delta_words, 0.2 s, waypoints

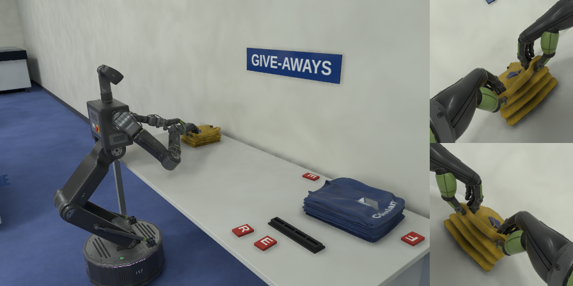R -177 743 2256, 32 79 51, 42 -61 68, 10, tips 16 36 124, 21 61 125, 4 61 125, -13 61 122, -28 63 109. L -247 746 2350, 62 78 9, -77 62 -15, 10, tips 16 -36 124, 21 -61 125, 4 -61 125, -13 -61 121, -28 -62 109. Base. Camera 828, -1 34 94, 100 3 0

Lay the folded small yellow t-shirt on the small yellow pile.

R right 2 up 1 away 1 tipaway 1 open 16t499488501i500505500m500505500r500505500l500505500 L right 2 up 1 away 1 tipaway 0 open 16t498512501i500495500m500497500r500497500l501494500 B500500500
